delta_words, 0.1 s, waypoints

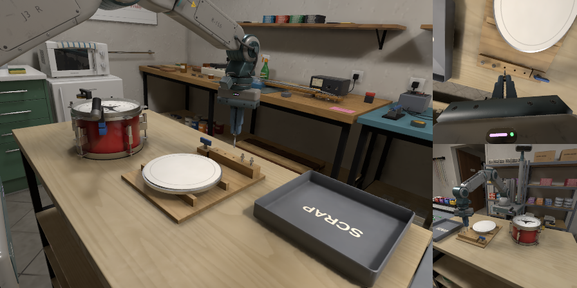R 71 248 740, 0 100 0, -91 0 40, 5. Base. Camera 381, 2 37 93, 100 -6 0

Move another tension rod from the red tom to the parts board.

R right 1 down 18 tipaway 0 close 5 B500500500
